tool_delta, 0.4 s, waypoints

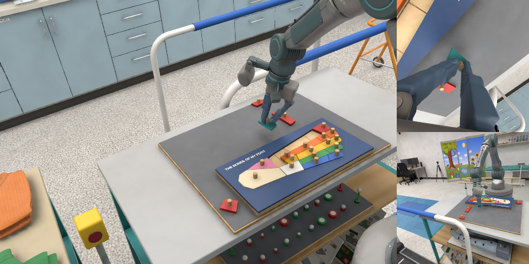R 147 639 938, -20 97 12, -85 -23 47, 11. Base. Camera 1508, -6 58 81, 99 11 0

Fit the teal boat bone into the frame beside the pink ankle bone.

R533487482500517431497 B500500500
